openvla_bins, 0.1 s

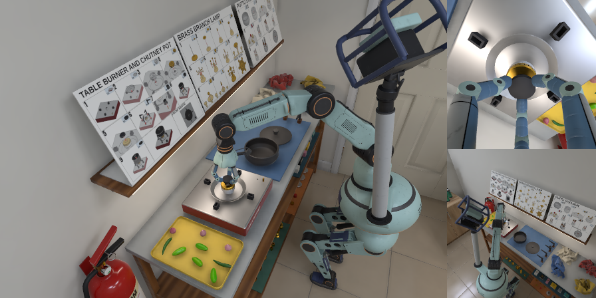R 16 117 1177, 6 78 63, -32 61 -72, 35, tips 0 -25 146, 23 13 146, -21 13 146. Base. Camera 1791, -7 -78 -62

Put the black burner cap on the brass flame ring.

128 131 131 128 128 128 35 128 128 128 128 128 128 128 128 128 128 128 128
